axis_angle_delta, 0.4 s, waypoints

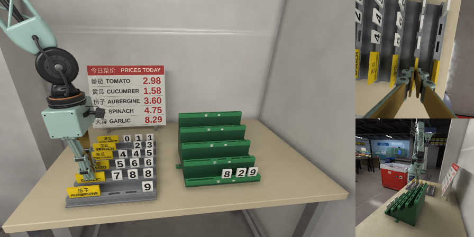R 554 259 56, 4 0 -100, 0 -100 0, 5. Base. Camera 783 -219 456, 11 90 -41, 99 -12 1

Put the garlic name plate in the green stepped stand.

position: 0.4 0.0 5.9; rotation: 0.19 0.78 0.60 0.1; gripper: 0.0
base: 0.0 0.0 0.0
